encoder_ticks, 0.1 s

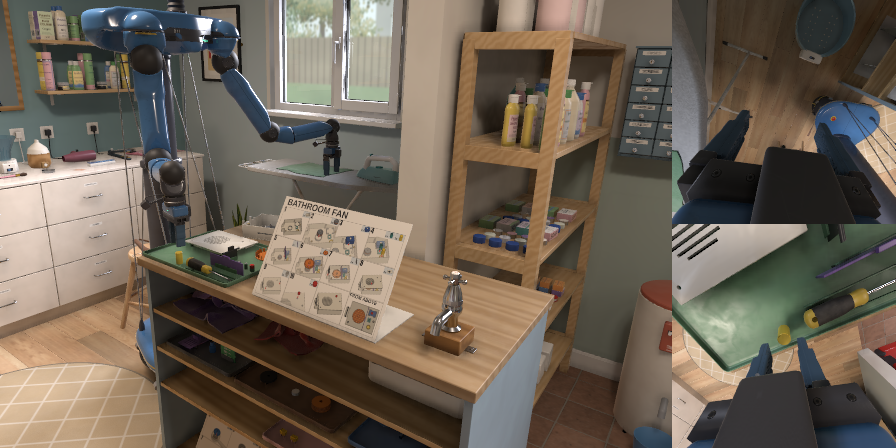R joints 36 10 90 0 -100 -103, 419 -461 83, 0 0 -100, 92 -40 0, 38. L joints 53 26 73 0 -100 -53, 392 624 121, 0 0 -100, 0 -100 0, 94. Torso joints 833. Base. Camera 1594 -1594 639, -45 84 -30, 88 47 2
2457,2162,3075,2051,907,881,38,2647,2348,2880,2048,915,1449,94,833,0,0,2048

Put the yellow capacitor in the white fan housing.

2457,2162,3069,2051,914,881,38,2648,2349,2880,2048,915,1449,94,833,0,0,2048
